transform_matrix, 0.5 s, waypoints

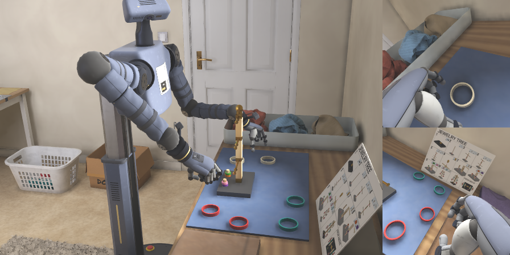R 370 -375 220, -3 29 -96, 100 10 0, 22, tips 17 21 106, 16 73 108, 6 44 74, -10 40 66, -21 39 59. L 498 253 92, 22 -13 -97, -52 -85 0, 58, tips 15 3 124, 15 -96 125, 6 -43 74, -10 -40 66, -22 -39 59. Base. Camera 655 -1616 892, -24 91 -35, 97 24 -4
right matrix: -0.096 0.995 -0.028 0.370 0.950 0.100 0.295 -0.375 0.296 0.002 -0.955 0.220; gripper: 0.022; thumb: 0.017 0.021 0.106; index: 0.016 0.073 0.108; middle: 0.006 0.044 0.074; ring: -0.010 0.040 0.066; little: -0.021 0.039 0.059
left matrix: 0.826 -0.520 0.218 0.498 -0.502 -0.854 -0.134 0.253 0.256 0.002 -0.967 0.092; gripper: 0.058; thumb: 0.015 0.003 0.124; index: 0.015 -0.096 0.125; middle: 0.006 -0.043 0.074; ring: -0.010 -0.040 0.066; little: -0.022 -0.039 0.059
base: 0.000 0.000 0.000

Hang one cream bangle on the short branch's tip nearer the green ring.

right matrix: -0.096 0.995 -0.028 0.370 0.950 0.100 0.295 -0.375 0.297 0.001 -0.955 0.221; index: 0.016 0.072 0.108
left matrix: 0.829 -0.520 0.206 0.538 -0.504 -0.854 -0.127 0.264 0.242 0.002 -0.970 0.069; thumb: 0.016 0.003 0.124
